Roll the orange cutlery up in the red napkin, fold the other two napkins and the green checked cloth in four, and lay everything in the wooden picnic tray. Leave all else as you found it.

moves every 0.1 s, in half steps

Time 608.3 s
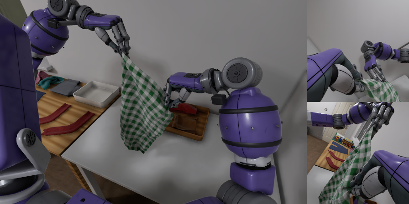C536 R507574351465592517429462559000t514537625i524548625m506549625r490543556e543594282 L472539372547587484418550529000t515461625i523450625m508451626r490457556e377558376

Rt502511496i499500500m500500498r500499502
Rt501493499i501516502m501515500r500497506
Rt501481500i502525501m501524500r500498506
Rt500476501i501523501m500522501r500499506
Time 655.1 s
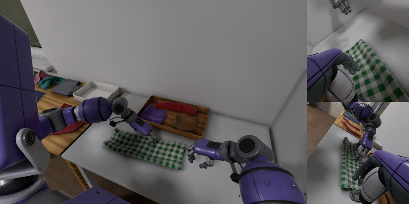C536 R534634334487599511425483565022t515528624i524565625m506566625r490540566e543593245 L480655377502600499406502534070t515496625i524411625m507411625r490460566e385613376

R497500493500496500500 L502520499
R498500494 L500516500
L500512500
R499500498 L500508500
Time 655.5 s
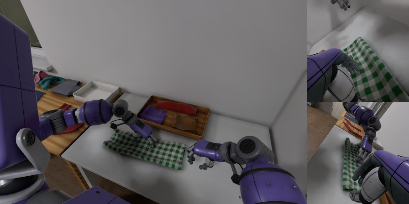C536 R533634333487599511424483563022t515528624i524565625m506566625r490540566e543593244 L480659377502600499406502534070t515496625i524411625m507411625r490460566e386615375

hold
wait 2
L500502500
hold
L500506500
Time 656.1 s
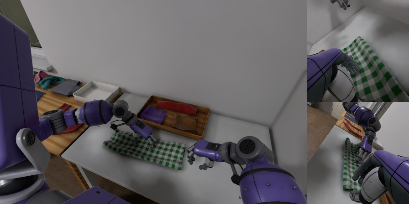C536 R533634333487599511424483563022t515528624i524565625m506566625r490540566e543593244 L480660377502600499406502534070t515496625i524411625m507411625r490460566e386615375

L498508501
L498508501
L498508501
L498506501
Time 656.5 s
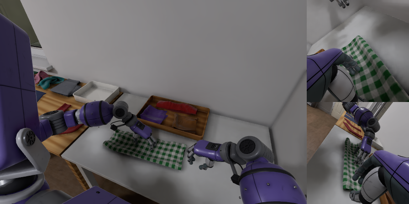C536 R533634333487599511424483563022t515528624i524565625m506566625r490540566e543593244 L480662377502600499406502534070t515496625i524411625m507411625r490460566e385616374

L498504501
hold
hold
hold
L500502500
